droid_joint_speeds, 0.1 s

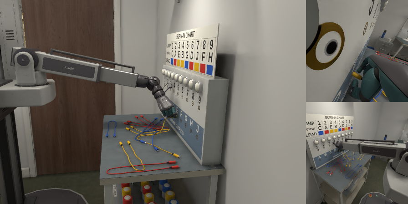R joints 4 79 182 -43 -60 112, 790 -164 93, 42 -2 -91, -3 -100 0, 7, tips 18 29 105, 17 68 106, 6 34 81, -8 30 73, -18 31 65. Torso joints 700. Base. Camera 357 -1294 469, 26 94 -23, 97 -26 2

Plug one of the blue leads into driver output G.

[0.01, 0.11, -0.081, -0.05, -0.12, 0.12, 0.93, 0.000, 0.000, 0.000, 0.000, 0.000, 0.000, -0.005, 0.006, 0.018, 0.000, 0.000, 0.000, 0.002, 0.001, 0.019, 0.000, 0.000, 0.000, 0.00]
